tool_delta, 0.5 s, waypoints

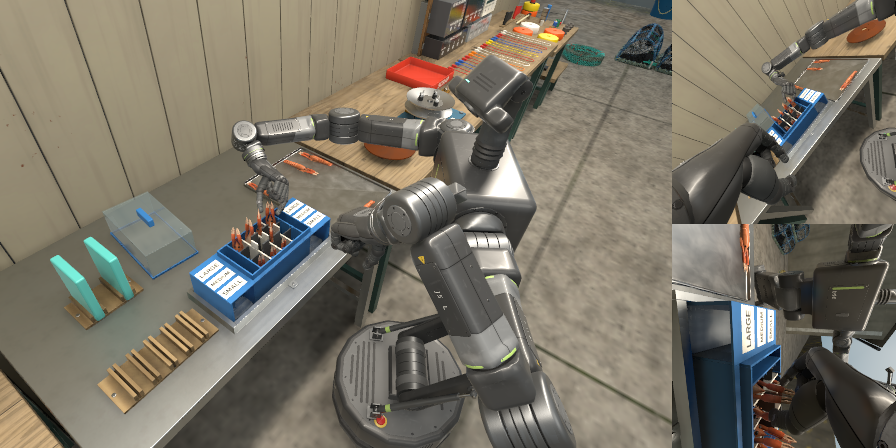R -126 743 844, -8 68 -73, 99 -3 -13, 23, tips 13 17 125, 15 66 126, 6 45 65, -10 42 57, -21 42 52. L 83 517 475, 0 100 0, 57 0 -82, 9, tips 15 -30 124, 16 -65 126, 6 -43 74, -10 -40 66, -21 -40 59. Base. Camera 1753, 5 68 73, 100 -7 0

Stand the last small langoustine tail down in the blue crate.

R463498421502510498501t500500500i500500500m500500500r500499501l500500500 L500500500500500500501t500500500i501500500m500500500r500499500l500500499 B500500500
